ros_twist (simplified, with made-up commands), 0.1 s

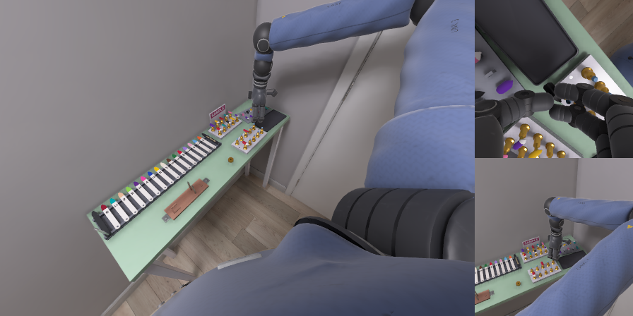R 715 -416 58, -1 3 -100, -93 37 2, 0, tips 0 -12 159, 15 10 161, -15 5 159. Base. Camera 126 -39 572, 58 -27 -77, -42 -91 0

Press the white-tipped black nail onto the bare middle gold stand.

twist: {linear: {x: -0.079, y: 0.053, z: 0.011}, angular: {x: 0.05, y: 0.01, z: 1.28}}
gripper: {position: 0.000}
thumb: {thumb_x: 0.000, thumb_y: 0.000, thumb_z: 0.000}
index: {index_x: 0.000, index_y: 0.000, index_z: 0.000}
middle: {middle_x: 0.000, middle_y: 0.000, middle_z: 0.000}
cmd_vel: {linear: {x: 0.000, y: 0.000}, angular: {z: 0.00}}
